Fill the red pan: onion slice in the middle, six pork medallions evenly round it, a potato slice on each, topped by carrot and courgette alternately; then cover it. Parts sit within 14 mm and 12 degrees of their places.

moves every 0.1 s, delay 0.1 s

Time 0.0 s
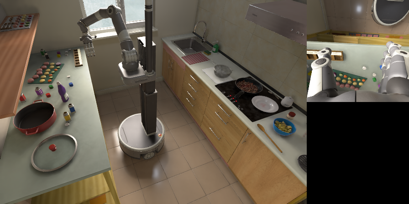C543 R336722688500600500538500407153t500408676i530590678m500590678r470590678e422616655

hold
B496500496
B485500487
B470501475
R505499503 B457501465
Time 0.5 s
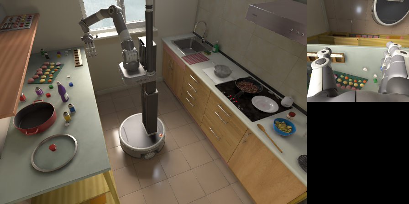C543 R341722692501600500535500406153t500408676i530590678m500590678r470590678e425616657

B449502458
R501499500 B444502453
B443503452
B446502456
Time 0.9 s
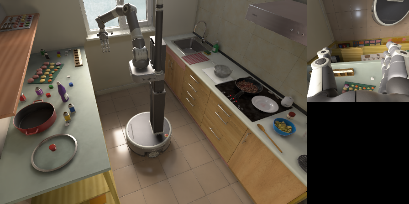C543 R377722716500600500522500403153t500408676i530590678m500590678r470590678e453616669

R501500500 B454502463
B465501472
B479501483
R496500498 B493500493
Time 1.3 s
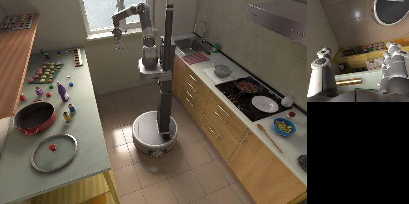C543 R409721732499600500512500401153t500408676i530590678m500590678r470590678e481616677

B503500492
B509500483
B513500471
B517500460
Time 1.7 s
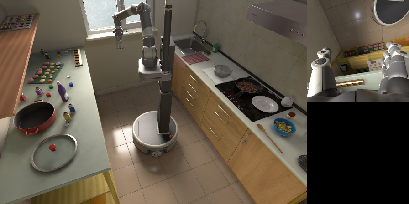C543 R411722735500600500508500400153t500408676i530590678m500590678r470590678e483616678

R501500501 B521499451
B525499443
B529499437
B531498430
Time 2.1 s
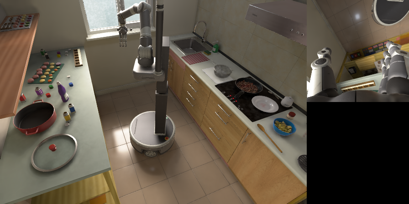C543 R422721749500600500493500400153t500408676i530590678m500590678r470590678e484616681

R500501500 B533498425
B534498423
B535498422
B535497421
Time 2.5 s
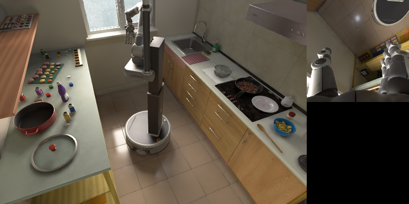C543 R441722766500600500470500405153t500408676i530590678m500590678r470590678e486616686

B534497423
B532498428
B530498434
R500499500 B528498438
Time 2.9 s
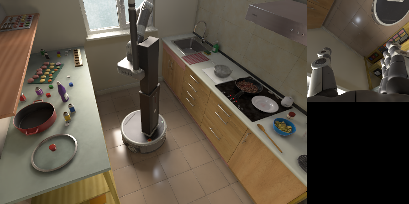C543 R466722780500600500447500415153t500408676i530590678m500590678r470590678e490616691

B525498445
R500500500 B521499455
B516499465
B511499475
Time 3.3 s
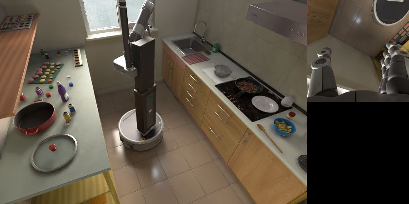C543 R481722785500600500436500423153t500408676i530590678m500590678r470590678e492616693

R499499499 B507499485
B503499496
B504499507
R499500500 B508500519
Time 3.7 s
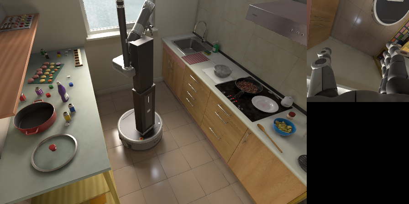C543 R484722785500600500433500425153t500408676i530590678m500590678r470590678e493616694

B514500531
B519500542
R498500500 B523501552
B527501561
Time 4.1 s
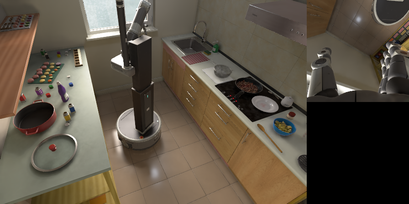C543 R458722792500600500443500418153t500408676i530590678m500590678r470590678e478616702

B530501567
R498500500 B533502573
B535502578
B536503579
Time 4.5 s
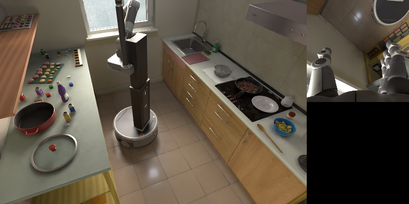C543 R411722795500600500462500408153t500408676i530590678m500590678r470590678e450616712

B536503580
B535503578
B533503573
B531502567
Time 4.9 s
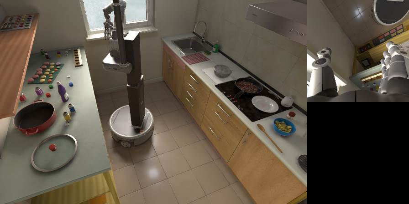C543 R366722789500600500482500402153t500408676i530590678m500590678r470590678e425616715

B528502560
B525502553
R501500500 B520501543
B515501531
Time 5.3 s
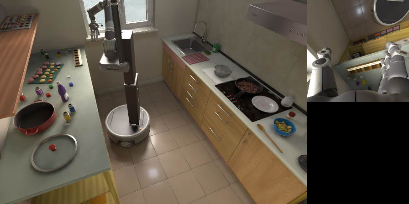C543 R329722776500600500500500400153t500408676i530590678m500590678r470590678e399616714

R503499501 B510501521
B505501510
R502500501
hold
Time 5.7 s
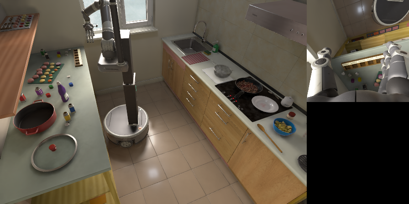C543 R319722771500600500505500400153t500408676i530590678m500590678r470590678e389616712

hold
hold
B500500500
R501502500
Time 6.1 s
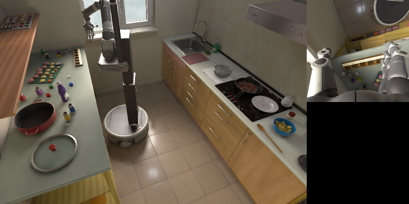C543 R319722772500600500505500400153t500408676i530590678m500590678r470590678e390616712

R501508500e500508500
R500516500e500517500
R499521500e500522500
R500525500e499522501
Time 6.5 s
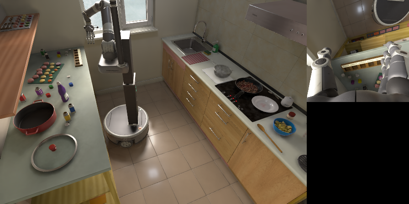C543 R320727772500600500505500400153t500408676i530590678m500590678r470590678e390620713

R500525500e499522501
R500523500e500521501
R500519500e500520500
R500519500e500520500
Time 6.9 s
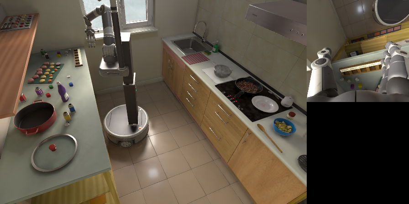C543 R320738772500600500505500400153t500408676i530590678m500590678r470590678e390630713

R500518500e500520500
R500520500e500520500
R500520500e500520500
R500519499e500520500
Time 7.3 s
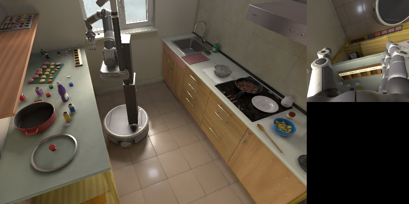C543 R320746772500600500505500400153t500408676i530590678m500590678r470590678e390639713

R500515499e501518498
R500509500e501514498
hold
hold
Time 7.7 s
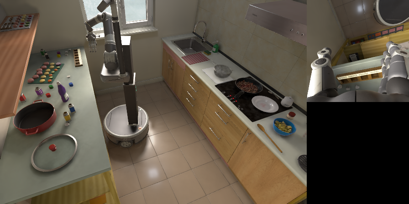C543 R319752772500600500505500400153t500408676i530590678m500590678r470590678e390647712

hold
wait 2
Rr500502499
Rr500510495
Rr500520490
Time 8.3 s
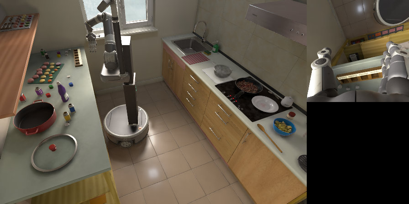C543 R319752772500600500505500400153t500408676i530590678m500590678r470591678e390647712

Rr500523487
Rr500524484
hold
Rr500510492
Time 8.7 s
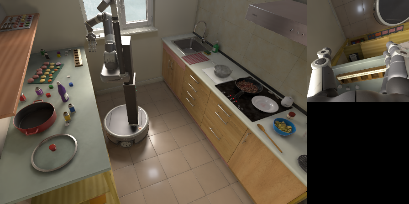C543 R319752772500600500505500400153t500407676i530590678m500590678r470615665e390647713

hold
hold
R500497500t500508500i500493500m500493500
R500494499t500512500i500488500m500488500
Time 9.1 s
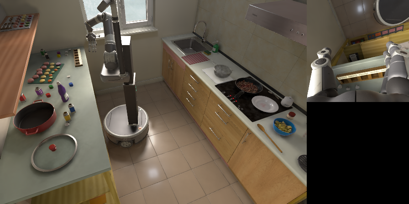C543 R319752772500600500505500400153t500408676i530590678m500590678r470625657e390647713

R496494496t500511500i500489500m500489500
R491496493t500509499i500490499m500490499
R483497489t500508499i500489499m500489499
R477496484t500507500i500489500m500489500
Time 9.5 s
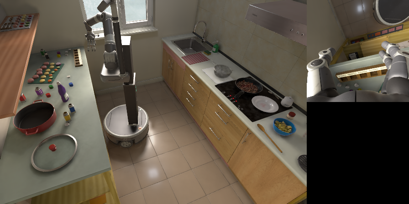C543 R317750770500600500505500400130t500421676i530575678m500575678r470625657e389646711

R472496480500498500500t500507500i500488500m500488500
R468496477499496501500t500507500i500488500m500488500
R466498476499495501500t500508500i500488500m500488500
R467498476500493500500t500508499i500488500m500488500
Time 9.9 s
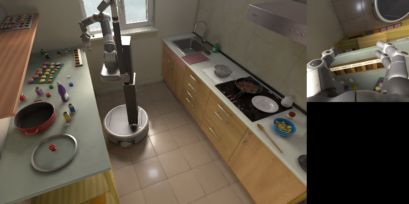C543 R304748761499600499509499400107t500430676i530560678m500560678r470625657e383646710

R467498475500492500500t500509499i500488500m500488500
R466498475500493501500t500509500i500489500m500489500
R467498476500493501500t500510500i500495500m500495500
R467499476500492501500t500511500i500496500m500496500e482508500
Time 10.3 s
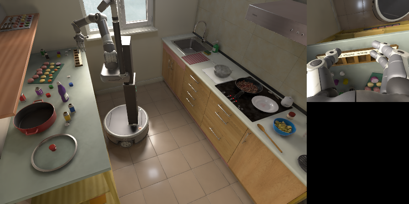C543 R289747750499600499520499402084t500439676i530546678m500546678r470625657e374647708

R467500475499492500500t500511500
R467500476500493500500t500511500
R467500476500493501500t500505500i500494500m500494500r500499501
R467500475500492501500i500499500m500499500r500500499
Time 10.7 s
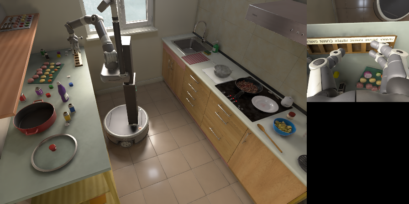C543 R274747739499600499531499405070t500451676i530544678m500544678r470625657e365651708

R467500475500492501500t500505500i500496500m500496500r500499500
R467501475500493501500t500503500i500502500m500502500r500501499
R467501476500493501500t500502500r500503497
R467502476500492501500r500503497
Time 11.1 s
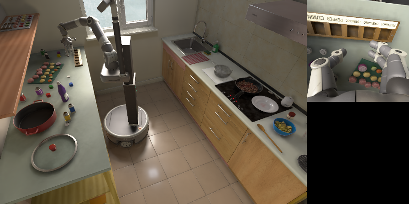C543 R259747728499600498542499409064t500454676i530542678m500542678r470621660e355655705

R467502476500492501500r500504496
R467503475500492501500r500503497
R467503475500493501500r500503497
R468503476500493501500e473519489
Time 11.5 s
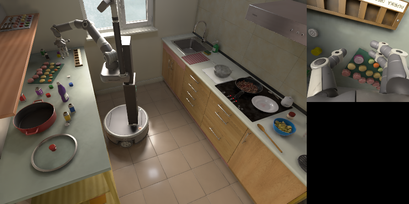C543 R244748717498600498553499415066t500454676i530543678m500543678r470620661e343661700

R469504477500493501500r500503497e474520488
R471506478500493501500r500503497e475519486
R476507482501495501500r500503497e479517487
R482507487501497501500r500503497e485513490
